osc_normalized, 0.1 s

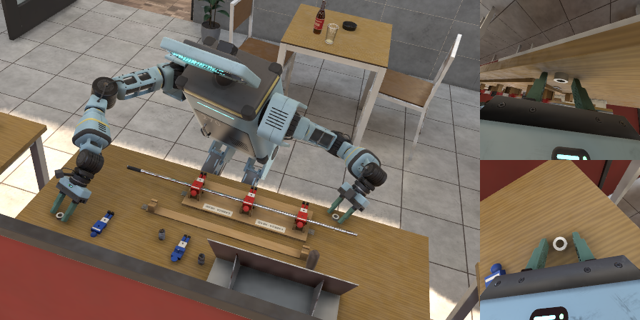R 780 -216 17, 71 -5 -70, -8 -100 -1, 48. L 178 569 16, 65 -28 -71, 41 91 1, 48. Base. Camera 1474 773 1274, -69 -34 -65, -52 84 12

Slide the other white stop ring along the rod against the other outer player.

[0.000, 0.005, -0.001, 0.000, 0.000, 0.000, 0.86, 0.000, 0.000, 0.000, 0.005, 0.006, -0.001, 0.86, 0.000, 0.000, 0.000]
